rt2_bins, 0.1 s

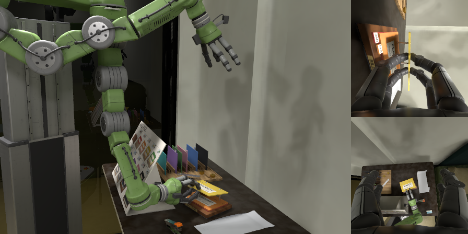R 464 405 563, 23 50 -83, 87 -48 -5, 126, tips 18 -74 147, 18 74 147, -18 74 147, -18 -74 147. L 391 365 83, 16 98 -15, 3 14 99, 0, tips 18 5 146, 18 -7 146, -18 -7 146, -18 6 145. Base. Camera 1063 -484 578, -66 72 -20, 73 68 2

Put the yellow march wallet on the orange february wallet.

0 128 128 128 128 128 128 0 128 128 128 128 128 128 128 128 128 128 128 128 128 128 123 121 130 128 255 128 130 130 128 125 131 128 125 131 128 131 131 128 128 128
